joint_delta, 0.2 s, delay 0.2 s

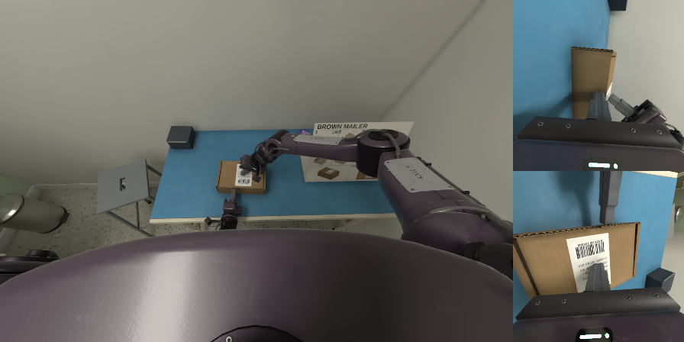R joints 64 16 -105 68 -35 3 141, 497 51 87, 6 50 -86, 4 86 50, 0. L joints -4 20 -69 73 62 0 -55, 412 97 62, 97 -6 -24, 24 -1 97, 0. Torso joints 906. Base. Camera 118 -2 799, 48 -1 -88, -2 -100 0

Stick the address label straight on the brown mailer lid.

R481529504574509448510504 L500501500502501500499503 B500500500
